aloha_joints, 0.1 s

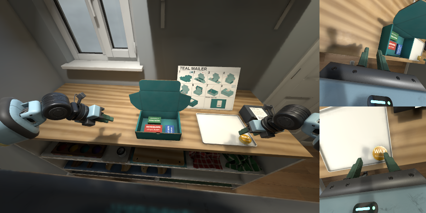R joints 93 75 -100 108 73 -61 35, 450 -425 85, 31 1 -95, 3 -100 0, 62. L joints 64 78 -61 126 76 -55 56, 419 292 153, 44 -36 -82, 3 -91 42, 24. Torso joints 513. Base. Head 5 43. Camera 100 7 564, 73 6 -68, 9 -100 0
[1.110, 1.353, -1.072, 2.203, 1.326, -0.964, 0.973, 0.22, 1.622, 1.311, -1.738, 1.878, 1.281, -1.067, 0.618, 0.57, 0.513, 0.000, 0.000, 0.000, 0.087, 0.751]

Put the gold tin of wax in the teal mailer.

[1.110, 1.353, -1.073, 2.200, 1.328, -0.964, 0.970, 0.22, 1.614, 1.336, -1.730, 1.844, 1.304, -1.054, 0.555, 0.57, 0.513, 0.000, 0.000, 0.000, 0.087, 0.750]
